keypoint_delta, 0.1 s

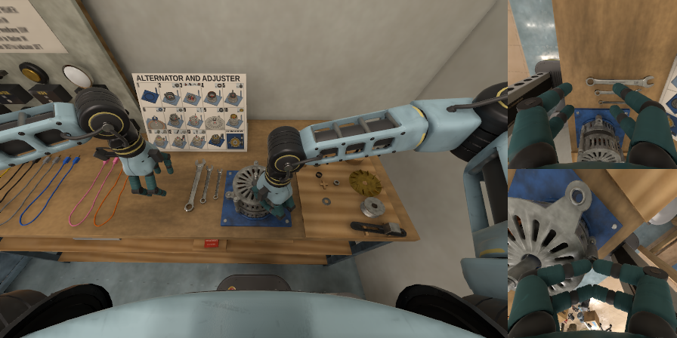R 45 466 207, -6 100 -5, 67 0 -74, 0, tips 19 -8 108, 19 8 108, -19 5 107, -19 -5 107. L -258 412 254, 0 100 1, 1 -1 100, 55, tips 19 35 132, 19 -36 131, -19 -35 131, -19 35 131. Base. Head 0 54. Camera 576, 0 81 58, 100 0 0

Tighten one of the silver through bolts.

R500501500502501497496501503t500499499i500502500m500502500r500498500 L500500500499500496499500505t500501500i500500500m500500500r500500500 B500500500 E500500
